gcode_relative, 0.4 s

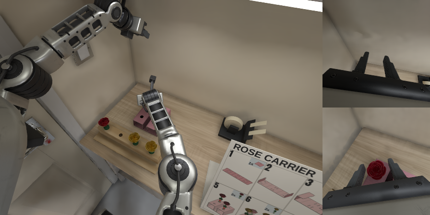R 659 139 102, 54 42 -73, 61 -79 0, 62. L 757 220 371, 77 0 -64, 0 -100 0, 40. Camera 227 -150 655, 57 29 -77, 47 -88 2

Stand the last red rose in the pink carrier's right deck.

T1 G91 G1 X-26.2 Y13.6 Z54.4 A-0.5 B0.9 C1.5 S61.6
